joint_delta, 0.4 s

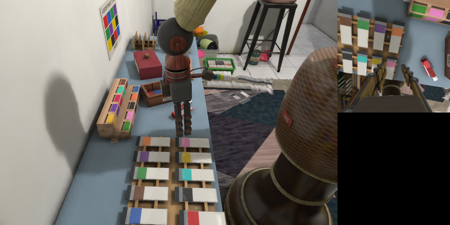R joints -6 27 35 88 0 35 -5, 568 56 90, -9 -2 -100, 19 -98 0, 48. Torso joints 258. Camera 611 537 553, -1 -76 -65, -100 1 0

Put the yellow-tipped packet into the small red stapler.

R440546485455532534658500
